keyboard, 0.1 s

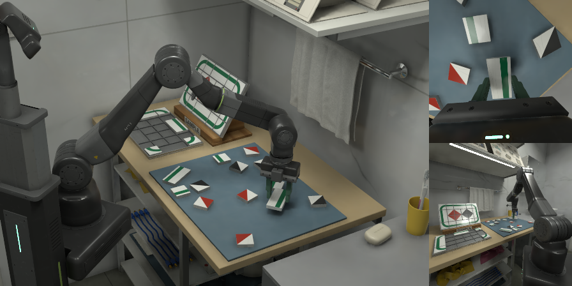R 213 1162 1707, 1 100 0, 94 0 -35, 48. Base. Camera 1215, 1 50 87, 100 -2 0

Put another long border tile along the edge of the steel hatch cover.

> a15 r4 w16 e2 x10
